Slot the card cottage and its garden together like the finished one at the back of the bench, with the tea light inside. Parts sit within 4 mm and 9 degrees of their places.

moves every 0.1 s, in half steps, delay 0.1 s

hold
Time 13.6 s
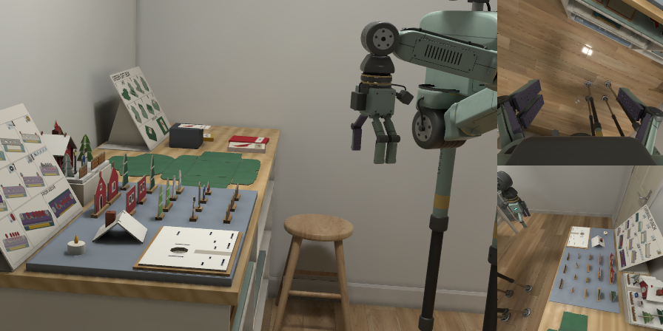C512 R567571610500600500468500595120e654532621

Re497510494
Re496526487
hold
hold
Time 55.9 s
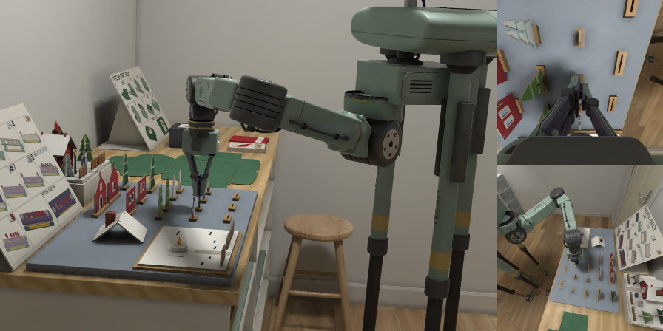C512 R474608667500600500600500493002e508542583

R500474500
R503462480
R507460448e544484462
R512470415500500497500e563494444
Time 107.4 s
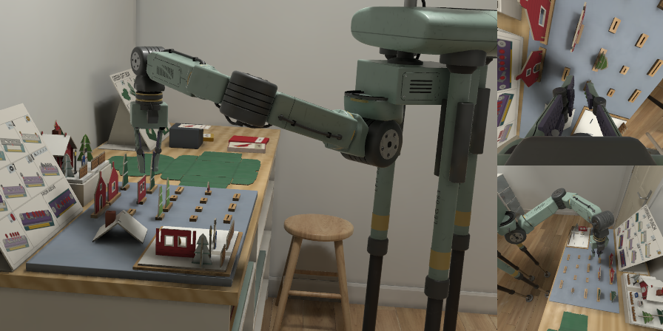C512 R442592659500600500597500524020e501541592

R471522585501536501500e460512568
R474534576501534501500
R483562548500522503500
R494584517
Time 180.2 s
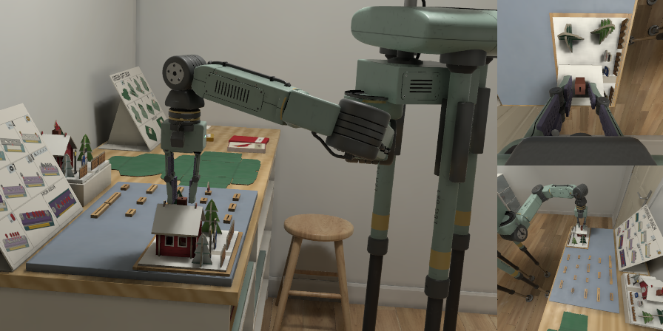C512 R471591592500600501600500494028e552548555

R501470516
R502460542e484468513
R504460572e473462518
R503472595e462468521
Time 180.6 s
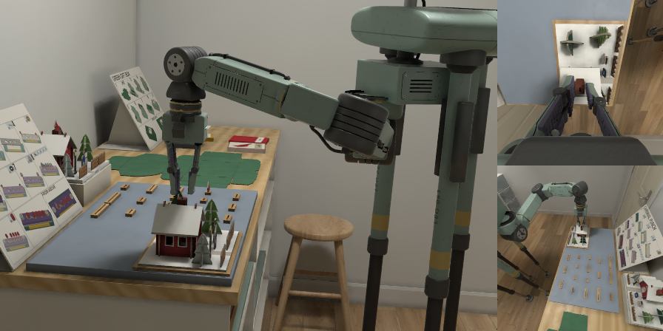C512 R471586596500600501600500494020e550545557

R505486605e455476522
R505498605500500500500e452478525
R503504606e446480528
R503508609e442482532
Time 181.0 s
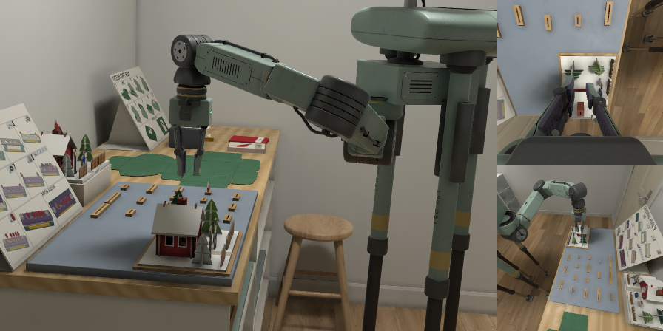C512 R472582617500600500600501494020e542538561

R505510608e440482536
R506514606e439484541
R505516608e433490546
R505518605e420516550
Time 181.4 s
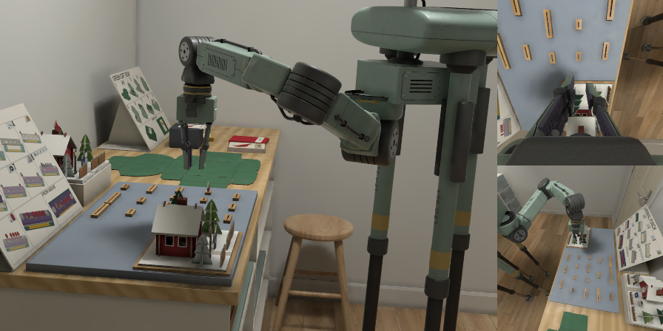C512 R473584640499600500600501494020e529534569

R503518603e420520553
R503520606e426508562
R505522608e434494570
R505524605e439494574
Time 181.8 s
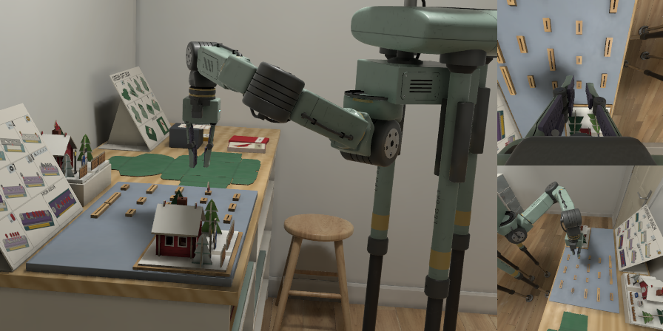C512 R474588662500600500600500494020e513536581

R503528603e433518577
R505532602e431536579
R505538599
R505544596
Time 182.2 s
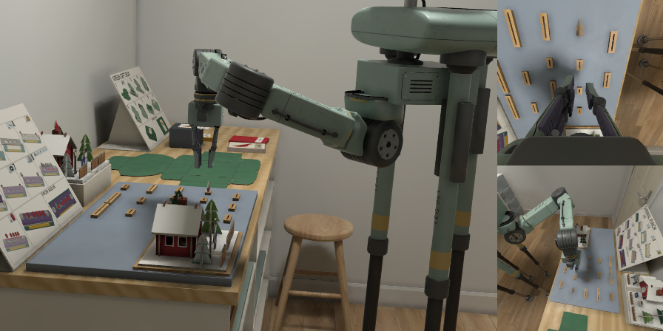C512 R475594685500600500600500494020e499539597

R503552592
R502564574e467524566
R502572554500500500500e476528549
R501562527e486526525
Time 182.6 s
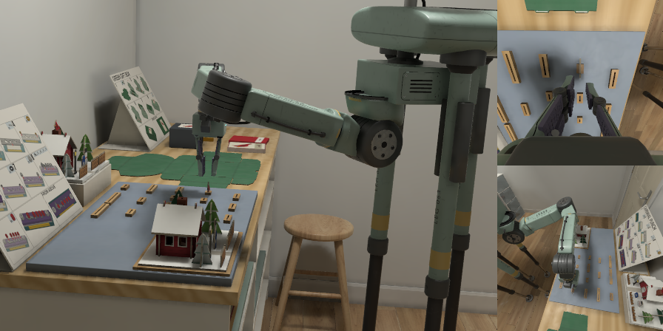C512 R476605703500600500600500494020e489544614

R500544508
R500522500
R499508499
hold
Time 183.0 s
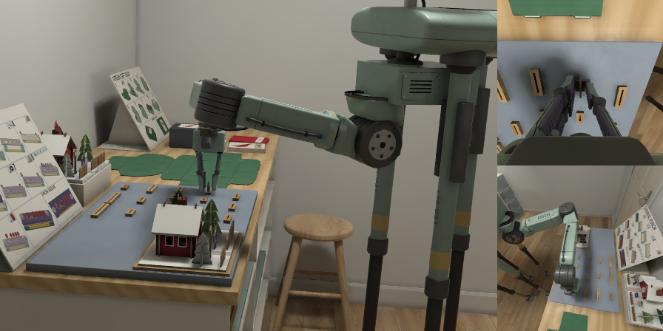C512 R476615707500600500600500494020e487548618

hold
R501500499500500500480
hold
hold
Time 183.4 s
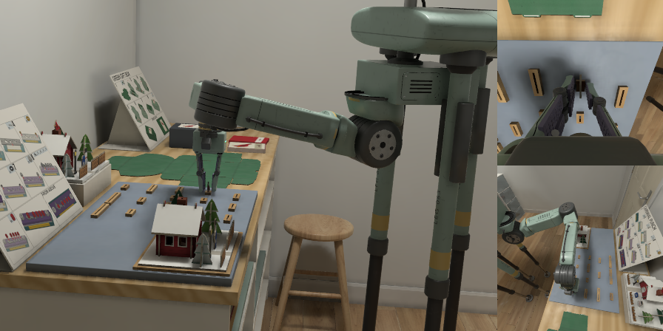C512 R476615707500600500600500494018e487548617

hold
hold
hold
R500496500
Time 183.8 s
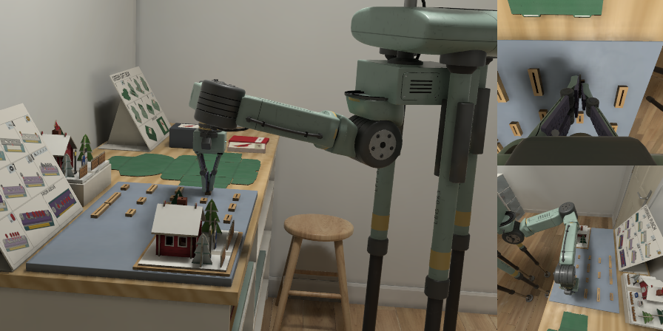C512 R476615707500600500600500494003e487548617

R500480500
R499464493
R497452463
R496450431500500497500e529476435
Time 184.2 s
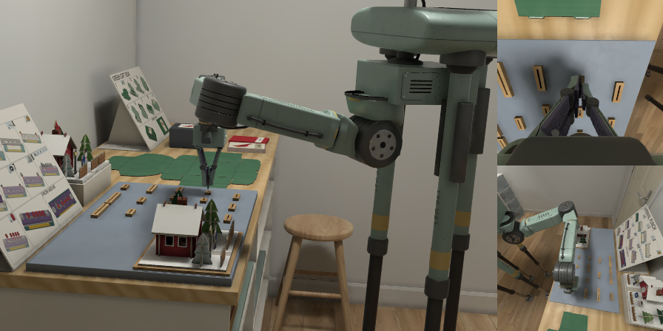C512 R476610706500600500600500494003e488547617

R497454405e540478415
R495460395499500496500e546488410
R494466391499500496500e552494410
R495468390499500496500e554498416
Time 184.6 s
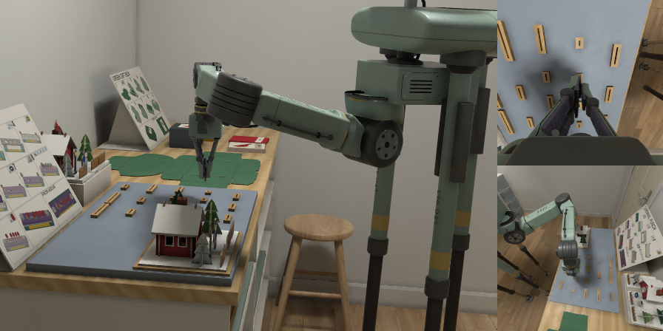C512 R475601686501600500600499494003e495543600

R497470391499500496500e559500420
R495472390499500496500e561500426
R495474390499500496500e563506430
R495472390499500496500e564504437
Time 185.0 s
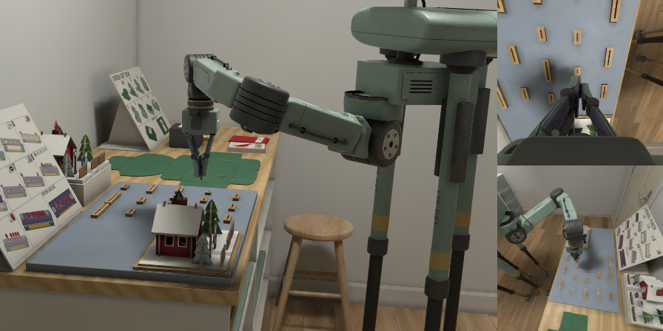C512 R474594662504600501600496494003e508543583

R494474391499500496500e563506444
R494474391499500496500e563506450
R495476390499500496500e570486457
R495474387499500496500e572472465
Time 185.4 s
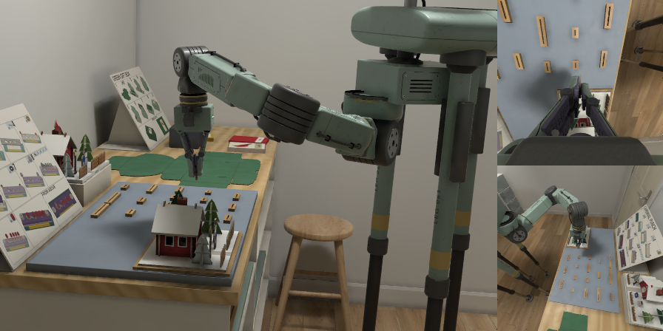C512 R473589639507600501600493494003e522545570

R495476390e567480471
R494476388499500496500e557496472
R492478387e554484481
R492482387499500496500e555470488
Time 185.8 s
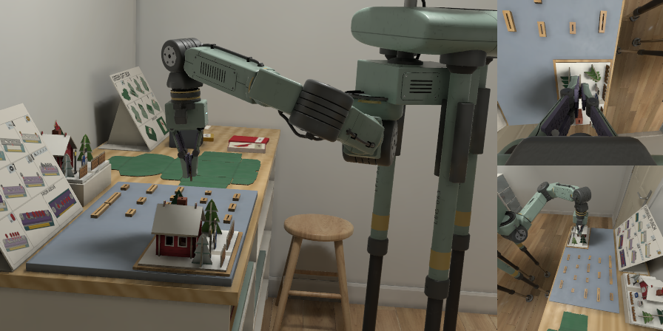C512 R472584616509600501599491494003e536541563

R497488394e544484490
R497496400497500497500e533502488
R496514436e516512490
R497528472
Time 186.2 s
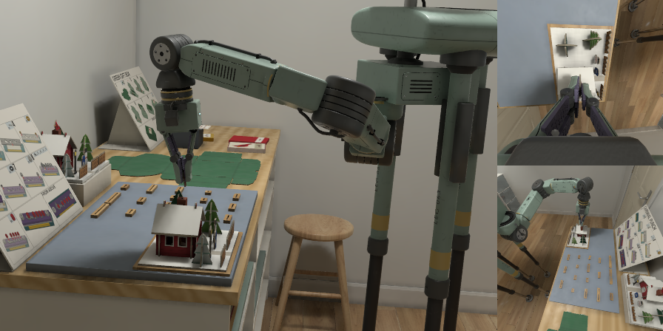C512 R471582594512599500599488494003e545539560

R499522496
R499508501
hold
hold
R499508501
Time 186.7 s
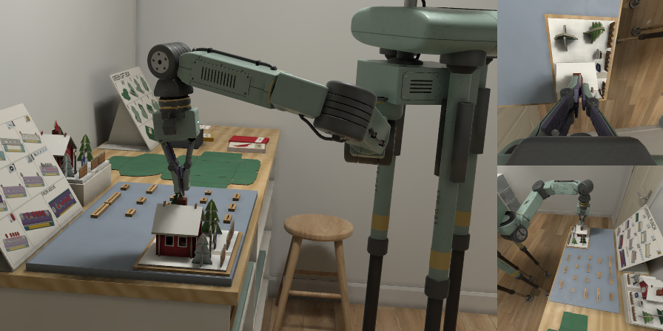C512 R471585592512599500599488494003e546541559

R497516503
R494514503
R493504501
R492504500
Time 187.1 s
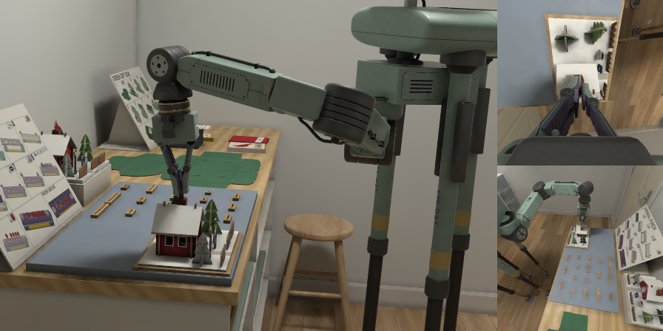C512 R470587593512599500599488494003e545542559

R492504500501500501500
R497506500501500510500
R504508499501500518500
R509510497503500520500
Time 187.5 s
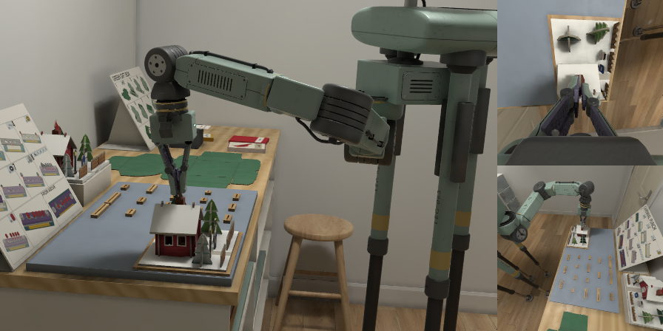C512 R469587593510600500599490494003e545542559

R507510499503500514500e534508489
R506506500
R504504501
R503504500
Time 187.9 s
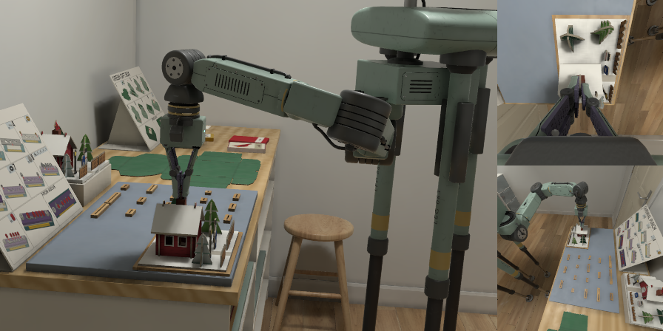C512 R471588593499600501600501494003e552544556

hold
hold
R500502500500500500510
R500502500500500500508
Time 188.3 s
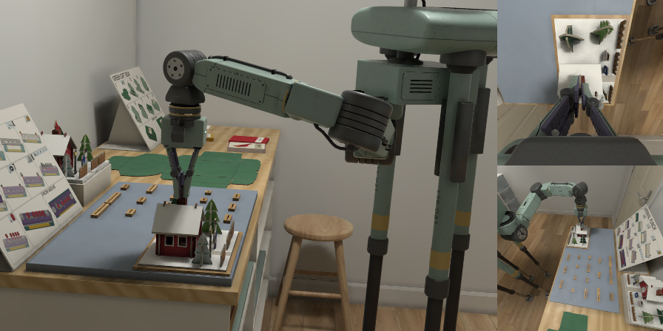C512 R471589593499600501600501494003e553544556

hold
hold
hold
hold
R500486500500500500506
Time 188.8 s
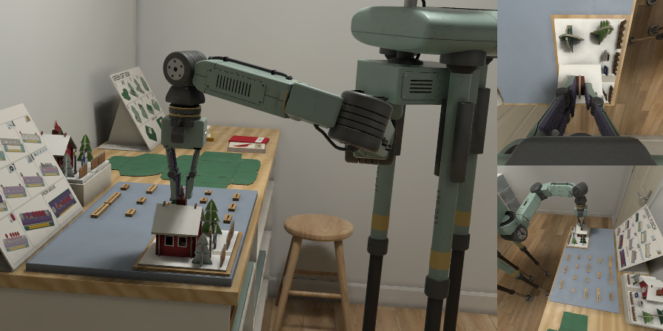C512 R471589593499600501600501494014e553544556

R501470499500500500520
R507448499
R514430500500500500540e507464510
R531422497500500500540e523460509
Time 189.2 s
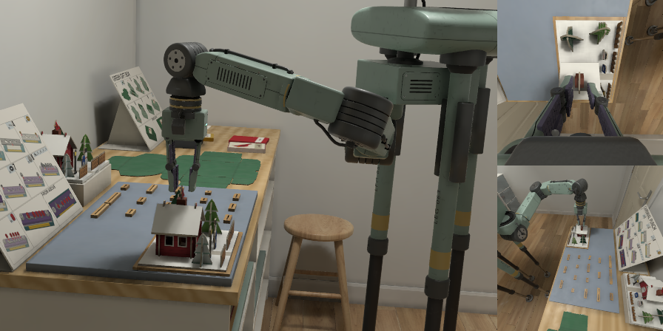C512 R472583592499600501600501493029e553542557

R547428496500500500540e534466506
R551450498501500499540e540480500
R542470498500500497540
R524486499499500499540
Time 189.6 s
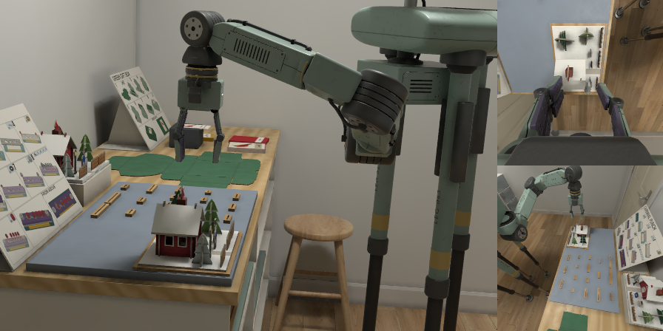C512 R480569592499600501600501494065e560536558

R510496499500500500537
hold
hold
hold
